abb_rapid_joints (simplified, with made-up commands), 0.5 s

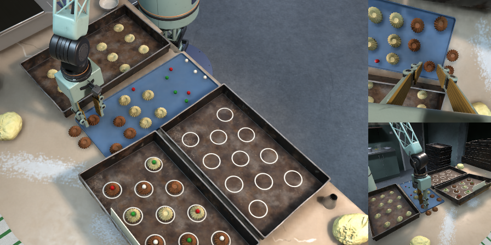R joints 93 49 102 0 29 -65, -11 -786 911, 0 0 -100, -47 -88 0, 53. Torso joints 222. Base. Camera 534 -1454 2111, -16 52 -84, 95 31 1
MoveAbsJ [93.0,49.2,102.1,0.1,28.7,-65.3], v10, fine, tool0;
g_MoveTo 52.5;
Set_torso [222.0];
Set_base [0.0,0.0,0.0];

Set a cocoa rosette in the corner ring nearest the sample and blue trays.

MoveAbsJ [93.0,50.1,102.1,0.0,27.7,-65.2], v30, fine, tool0;
Set_base [0.1,0.0,0.0];
